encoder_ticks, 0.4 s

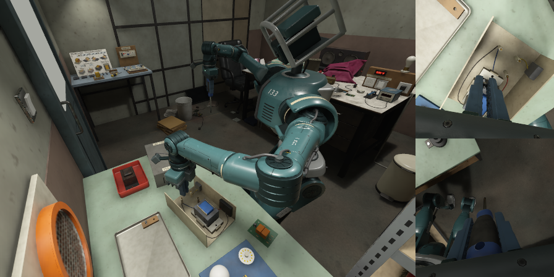R joints 120 60 -94 116 -66 102 -143, 369 -249 297, 0 1 -100, 36 -93 -1, 32. L joints 103 61 -108 104 -86 82 16, 452 308 131, 0 1 -100, -44 -90 -1, 8. Torso joints 371. Base. Camera 336 763 662, 5 -83 -56, -100 -3 -3
3414,2731,975,3369,1291,3212,423,32,3216,2737,824,3227,1070,2986,2228,8,371,0,0,2048

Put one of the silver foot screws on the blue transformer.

3414,2731,975,3369,1291,3212,423,0,3164,2774,811,3324,1012,2942,2087,0,371,0,0,2048
